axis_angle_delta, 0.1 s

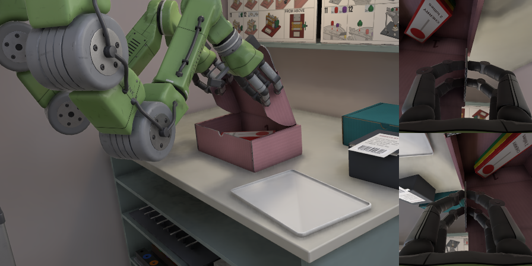R 533 -43 1043, 59 -4 -81, 11 99 3, 0, tips 19 -6 146, 18 7 146, -18 7 146, -18 -7 146. L 544 158 1032, 59 2 -81, -9 100 -4, 0, tips 18 8 130, 18 -6 130, -18 -7 130, -18 7 130. Base. Camera -109 -805 1273, 49 82 -29, 84 -53 -12

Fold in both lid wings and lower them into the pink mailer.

right position: -1.1 0.0 -1.3; rotation: 0.03 -1.00 -0.05 8.7; thumb: 0.0 1.3 -0.7; index: 0.0 -1.7 -0.8; middle: 0.0 -1.9 -1.0; ring: 0.0 1.8 -1.0
left position: -0.9 0.0 -1.3; rotation: -0.05 -1.00 0.05 8.8; gripper: 0.0; thumb: 0.0 -0.6 -0.4; index: 0.0 1.1 -0.8; middle: 0.0 1.2 -0.7; ring: 0.0 -1.2 -0.7
base: 0.0 0.0 0.0
